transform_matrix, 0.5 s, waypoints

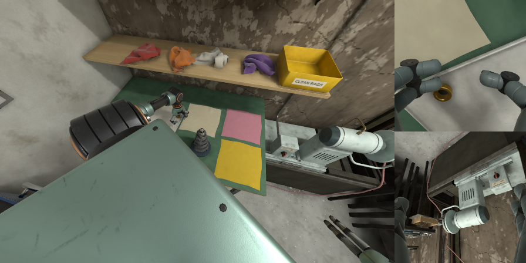R 417 -327 1030, 57 1 -82, 0 100 1, 126, tips 0 -75 146, 12 74 147, -12 74 147. L 380 557 820, 0 1 -100, -100 -2 0, 42, tips 0 31 130, 12 -29 131, -12 -29 131. Base. Head 49 57. Camera 98 52 1558, 36 40 -84, 75 -66 0
right matrix: -0.825 -0.002 0.566 0.417 0.004 1.000 0.009 -0.327 -0.565 0.010 -0.825 1.030; gripper: 0.126; thumb: 0.000 -0.075 0.146; index: 0.012 0.074 0.147; middle: -0.012 0.074 0.147
left matrix: 0.023 -1.000 -0.004 0.380 -1.000 -0.023 0.007 0.557 -0.007 0.004 -1.000 0.820; gripper: 0.042; thumb: 0.000 0.031 0.130; index: 0.012 -0.029 0.131; middle: -0.012 -0.029 0.131
base: 0.000 0.000 0.000
head: 0.848 1.001

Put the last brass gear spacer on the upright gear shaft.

right matrix: -0.825 -0.002 0.566 0.418 0.004 1.000 0.009 -0.326 -0.566 0.010 -0.825 1.030
left matrix: 0.396 -0.918 0.002 0.405 -0.918 -0.396 -0.001 0.616 0.002 -0.002 -1.000 0.809; thumb: 0.000 0.030 0.130
head: 0.847 1.001
